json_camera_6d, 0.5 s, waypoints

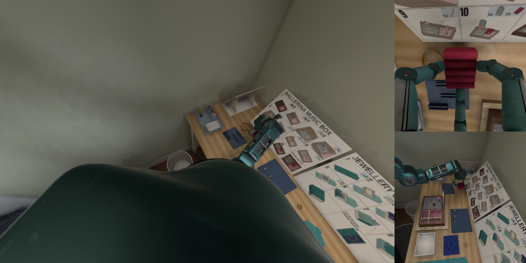R 382 -3 834, 14 32 93, -8 95 -32, 59, tips 0 -38 152, 33 19 152, -32 18 152. Base. Camera 1607, 0 -48 -88
{"arm": {"position": [0.382, -0.003, 0.834], "rotation": [0.986, 0.032, -0.164, -0.083, 0.945, -0.316], "gripper": 0.059, "thumb": [0.000, -0.038, 0.152], "index": [0.033, 0.019, 0.152], "middle": [-0.032, 0.018, 0.152]}, "base": [0.000, 0.000, 0.000]}

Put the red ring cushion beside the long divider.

{"arm": {"position": [0.356, 0.021, 0.683], "rotation": [0.902, -0.026, -0.431, 0.023, 1.000, -0.012], "gripper": 0.044, "thumb": [0.000, -0.029, 0.150], "index": [0.021, 0.012, 0.149], "middle": [-0.022, 0.013, 0.149]}, "base": [0.000, 0.000, 0.000]}
